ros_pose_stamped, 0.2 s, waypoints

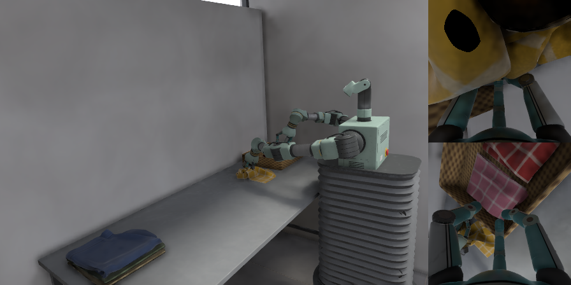R 605 -256 930, 46 1 -89, -89 0 -46, 30, tips 0 -45 147, 11 6 147, -11 6 146. L 767 -35 809, 57 -20 -80, 34 94 1, 0, tips 0 7 148, 5 -7 148, -5 -6 148. Base. Camera -371 1634 1492, 63 -74 -24, -78 -63 -8
right_pose: {position: {x: 0.6055, y: -0.2562, z: 0.9297}, orientation: {x: -0.687, y: 0.687, z: -0.164, w: 0.169}}
right_gripper: {position: 0.0302}
right_thumb: {thumb_x: 0.0000, thumb_y: -0.0445, thumb_z: 0.1465}
right_index: {index_x: 0.0106, index_y: 0.0063, index_z: 0.1466}
right_middle: {middle_x: -0.0108, middle_y: 0.0060, middle_z: 0.1463}
left_pose: {position: {x: 0.7666, y: -0.0350, z: 0.8085}, orientation: {x: 0.165, y: 0.934, z: -0.052, w: 0.314}}
left_gripper: {position: 0.0000}
left_thumb: {thumb_x: 0.0000, thumb_y: 0.0068, thumb_z: 0.1477}
left_index: {index_x: 0.0052, index_y: -0.0070, index_z: 0.1476}
left_middle: {middle_x: -0.0055, middle_y: -0.0058, middle_z: 0.1477}
base: {forward: 0.0000, left: 0.0000, turn_left: 0.000}

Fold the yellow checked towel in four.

right_pose: {position: {x: 0.6062, y: -0.2559, z: 0.9294}, orientation: {x: -0.688, y: 0.687, z: -0.165, w: 0.168}}
right_gripper: {position: 0.0441}
right_thumb: {thumb_x: 0.0000, thumb_y: -0.0301, thumb_z: 0.1465}
right_index: {index_x: 0.0261, index_y: 0.0150, index_z: 0.1466}
right_middle: {middle_x: -0.0263, middle_y: 0.0147, middle_z: 0.1463}
left_pose: {position: {x: 0.7666, y: -0.0350, z: 0.8125}, orientation: {x: 0.168, y: 0.933, z: -0.054, w: 0.313}}
left_gripper: {position: 0.0544}
left_thumb: {thumb_x: 0.0000, thumb_y: -0.0291, thumb_z: 0.1193}
left_index: {index_x: -0.0334, index_y: 0.0190, index_z: 0.1043}
left_middle: {middle_x: 0.0328, middle_y: 0.0193, middle_z: 0.1044}
base: {forward: 0.0003, left: -0.0005, turn_left: 0.000}
